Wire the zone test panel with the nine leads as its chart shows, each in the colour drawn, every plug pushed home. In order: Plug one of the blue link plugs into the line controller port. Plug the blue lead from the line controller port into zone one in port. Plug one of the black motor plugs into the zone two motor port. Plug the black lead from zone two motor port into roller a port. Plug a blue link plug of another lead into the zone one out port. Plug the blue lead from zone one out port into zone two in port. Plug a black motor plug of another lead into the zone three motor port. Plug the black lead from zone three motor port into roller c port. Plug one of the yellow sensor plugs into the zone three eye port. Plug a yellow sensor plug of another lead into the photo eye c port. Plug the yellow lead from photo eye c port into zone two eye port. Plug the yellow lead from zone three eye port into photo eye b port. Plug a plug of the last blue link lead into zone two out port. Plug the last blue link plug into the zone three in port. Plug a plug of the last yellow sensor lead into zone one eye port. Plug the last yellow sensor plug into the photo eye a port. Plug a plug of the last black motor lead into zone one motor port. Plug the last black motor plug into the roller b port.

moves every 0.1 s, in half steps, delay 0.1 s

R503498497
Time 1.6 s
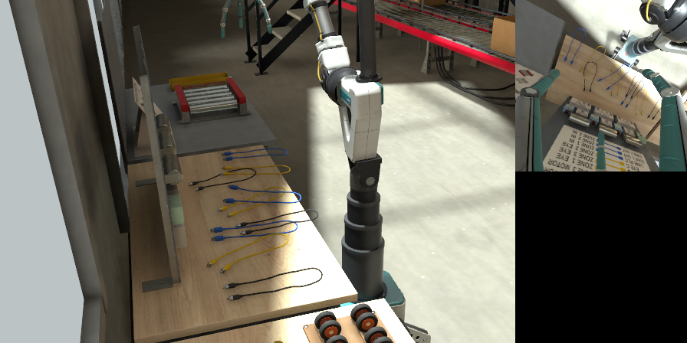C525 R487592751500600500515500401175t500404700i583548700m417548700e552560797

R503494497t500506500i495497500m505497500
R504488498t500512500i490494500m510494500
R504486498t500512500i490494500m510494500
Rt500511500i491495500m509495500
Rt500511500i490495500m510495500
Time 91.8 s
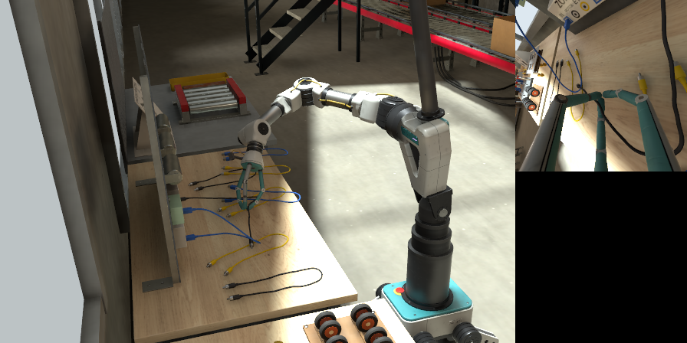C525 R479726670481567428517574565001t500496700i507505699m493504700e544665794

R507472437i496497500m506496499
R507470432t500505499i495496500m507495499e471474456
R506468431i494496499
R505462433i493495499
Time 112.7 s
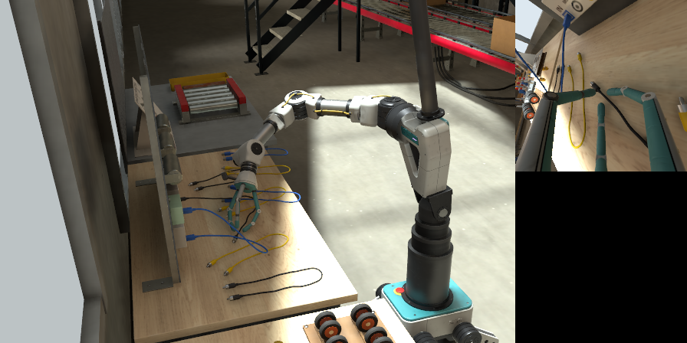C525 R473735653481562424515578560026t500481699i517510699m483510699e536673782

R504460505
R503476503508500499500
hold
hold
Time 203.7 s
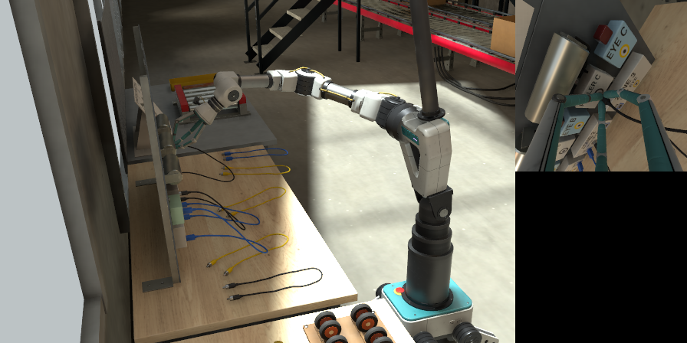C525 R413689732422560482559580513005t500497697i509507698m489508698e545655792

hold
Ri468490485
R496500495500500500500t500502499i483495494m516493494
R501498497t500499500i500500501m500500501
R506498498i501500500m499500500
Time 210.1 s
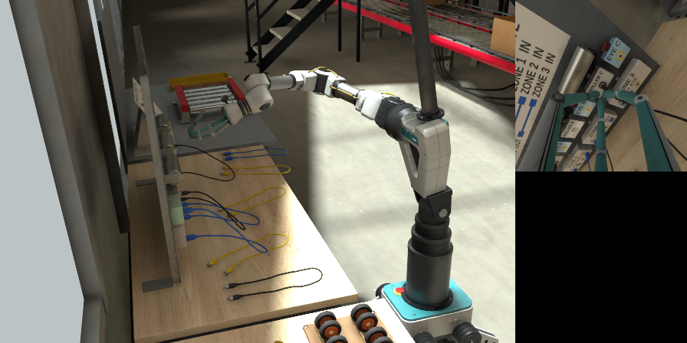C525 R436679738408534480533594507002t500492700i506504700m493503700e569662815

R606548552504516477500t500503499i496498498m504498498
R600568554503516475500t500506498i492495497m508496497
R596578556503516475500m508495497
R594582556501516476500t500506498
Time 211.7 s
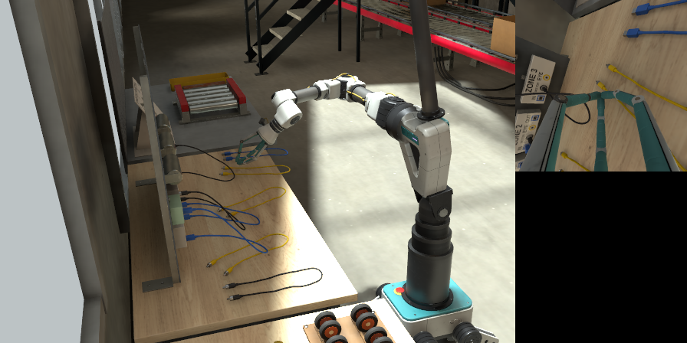C525 R469729767426567503567574496000t500494700i505503700m495503700e589673825

hold
hold
R503496497i493496497m507496497
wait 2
Rt500505498
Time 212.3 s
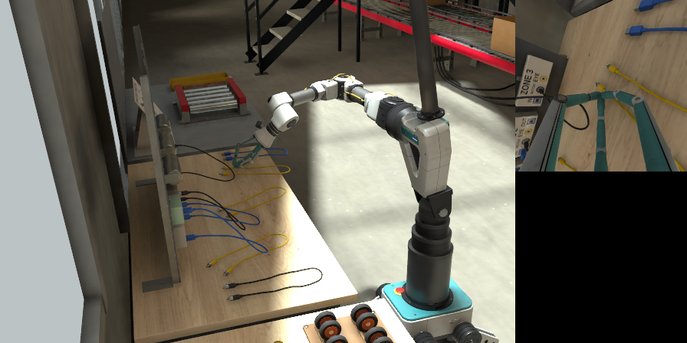C525 R468730767426567503567574496000t500494700i505503700m495503700e588673825

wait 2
R487504499
R472512501
R460520501502502499500m507497497
R455522501e460490486
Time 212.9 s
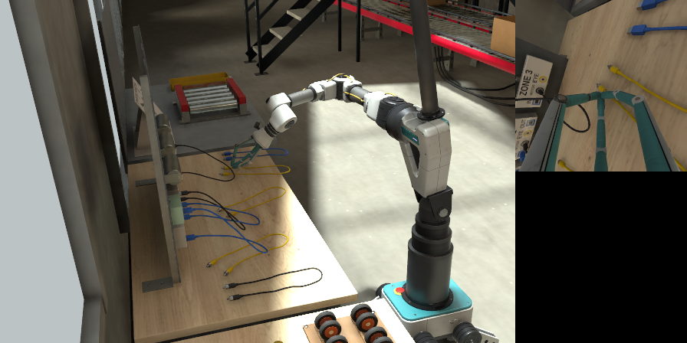C525 R464732768426567503567574496000t500494700i505503700m495503700e585673824

R461522501e464492487
R472520501501500502500e474492489
R485514500t500500499i498499498m502499498
R493506499t500492499i506504499m494504499
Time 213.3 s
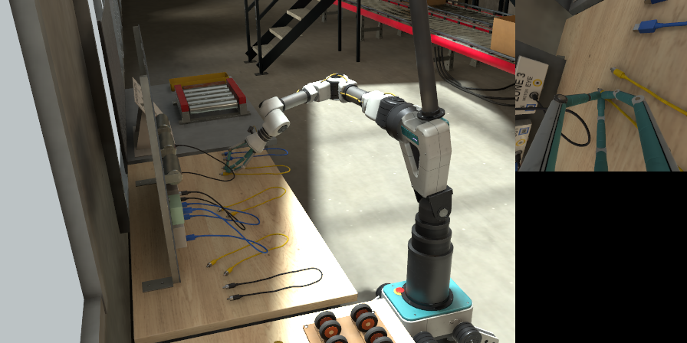C525 R458736768426567504567574496000t500494700i505503700m495503700e580671822

Rt500487500i511507500m489507500
hold
hold
Rt500499500i502500500m499500500
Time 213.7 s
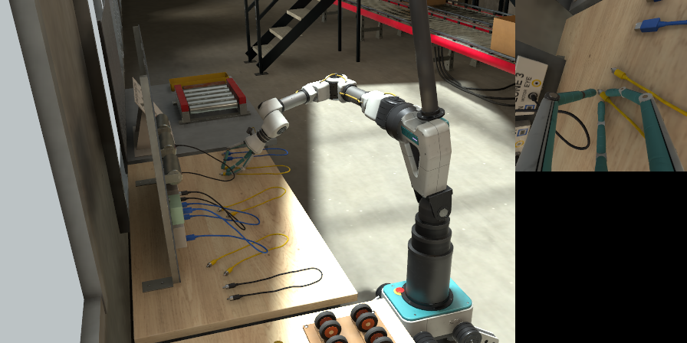C525 R458736768426567504567575496024t500481700i516509700m484509700e579671821

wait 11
R497504499
R494512500
R494518500
R496520500t500503500i497498500m503498500
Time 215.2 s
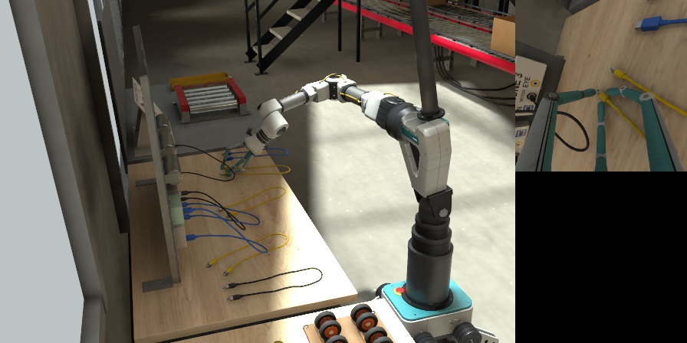C525 R457738768426567504567574496024t500481699i516509700m484509700e579671821

R499514498t500505500i495497500m505497500
Rt500505500i495499500m505499500
R502508499t500505500i495500500m505500500
Rt500505500i499503500m500503500
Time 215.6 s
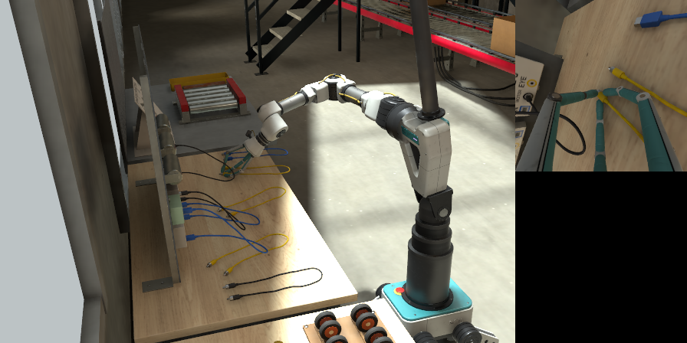C525 R457739768425566504566575496013t500487700i513503699m488503699e578671821

Rt500502499i495501499m504501499
Rt500506497i490498497m510498497
Rt500510496i485495495m515495495
R504504498t500511496i485496495m515495495
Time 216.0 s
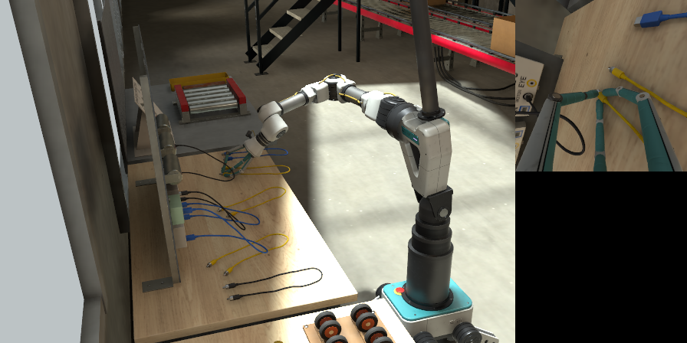C525 R456740768425566504566575496010t500488699i511502699m489503699e578671821

Ri485496495
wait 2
R506484500
R514464498
R535440496
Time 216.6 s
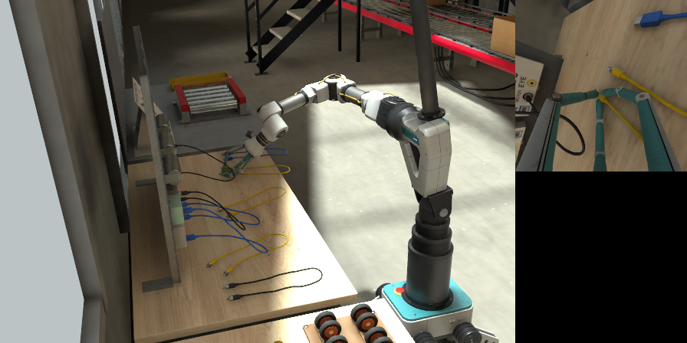C525 R457739768426567504567575496009t500490698i511503699m489503699e579671821

R559420495t500505499i484494494m516494494
R581412493
R589406492
R575396489500498500500
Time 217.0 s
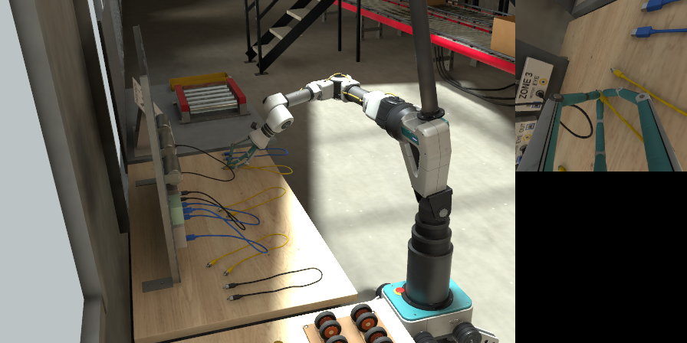C525 R466727768425567504566575496008t500491698i511504699m489503699e588672825

R553386487500494500500m517495494
R509384485501484502500
R471388486500476506500
R434400486500470506500
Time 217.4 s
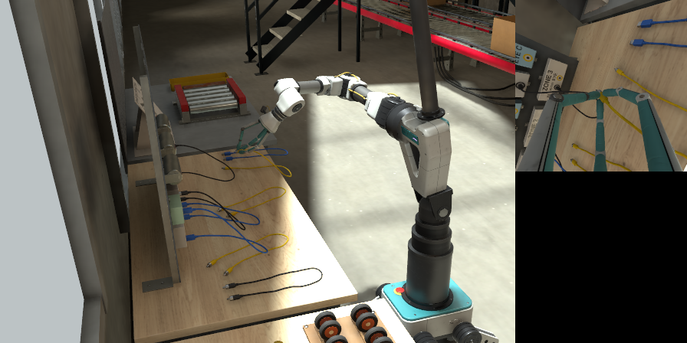C525 R473709766425566500566575500008t500491698i511504699m490504699e591672826

R410412487499470509500
R394432485499472509500
R384458480499476509500i483495494m517496494e431472474
R381492478500484506500e422470467
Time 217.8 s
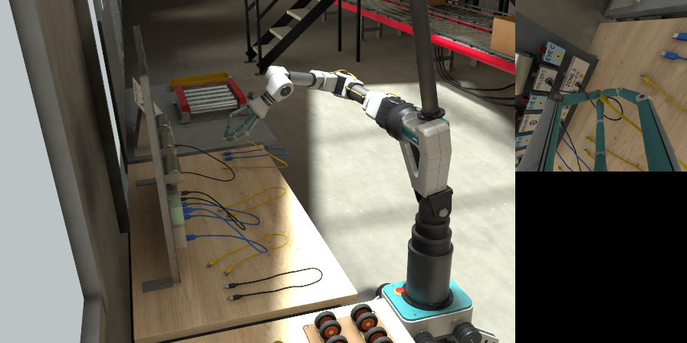C525 R458696763423563487562578510008t500491698i511504699m490504699e582668822

R382522477e418476458
R389550476t500504499m516496494e422482458
R395566476i483495494
R402576473
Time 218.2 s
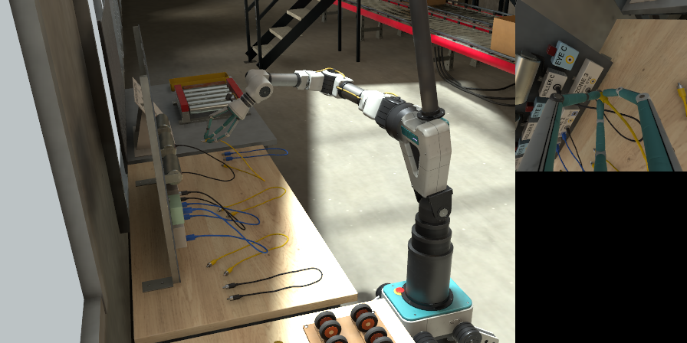C525 R438700759423562483561578514008t500492698i511504699m490504699e569664815

R410578470m517496494
R426576461m517497494
R444568452t500508497i484493494m515493494
R455552454
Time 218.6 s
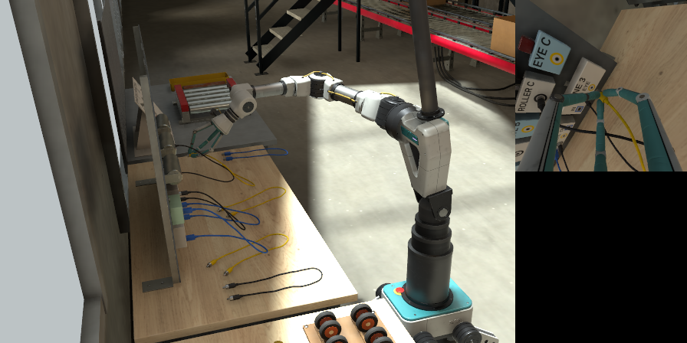C525 R423713754423562483560579514008t500492698i511504699m490504699e557665807

R460534460
R472516475
hold
hold
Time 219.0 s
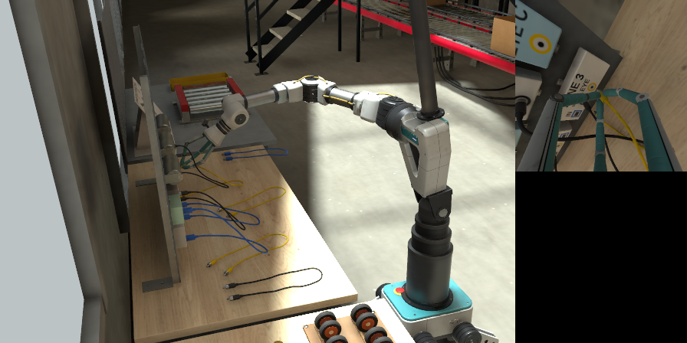C525 R417719748423562484560579514007t500493697i511504699m490503699e551666802

R503496497
R503496497500498500500
hold
hold
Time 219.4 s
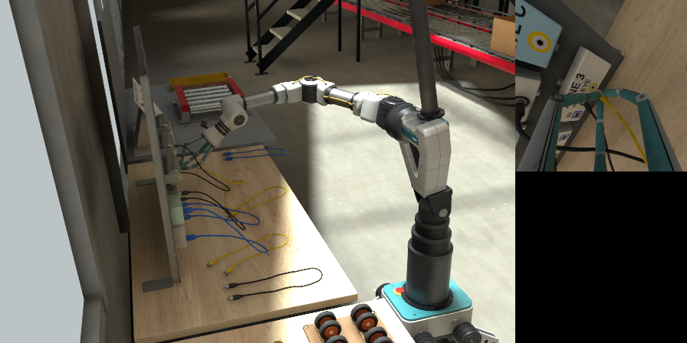C525 R416719747423562483560579514007t500493697i511504699m490503699e551666802

hold
hold
R493498494500498500500
R485498491500496500500
R481498490e482502482
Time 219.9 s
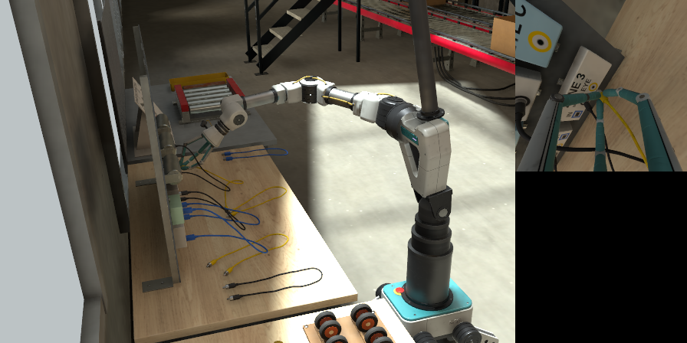C525 R416719747423562482560579514007t500493697i511504699m490503699e550666801

R484498492
R487496495
R489496494
hold
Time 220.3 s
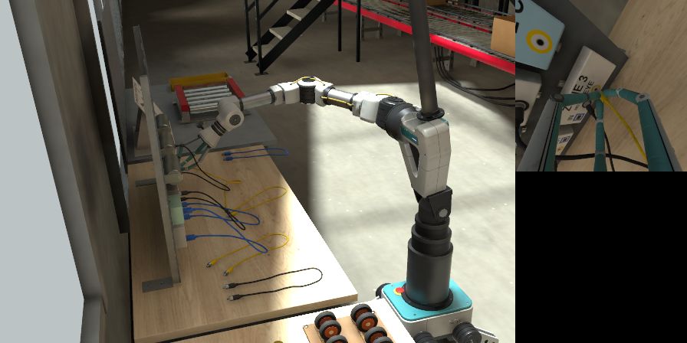C525 R412719746424562481560579515007t500493697i511504699m490503699e548666799

hold
hold
hold
R499498498t500507497i482491492m518492493
Rt500508497i481490492m519492493
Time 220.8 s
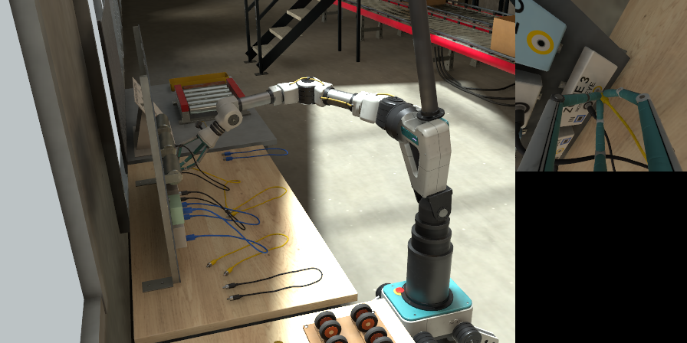C525 R412719746424562481560579515006t500494697i511505699m490503699e548666798

R497498497
R494496496
R494496496
R493496494
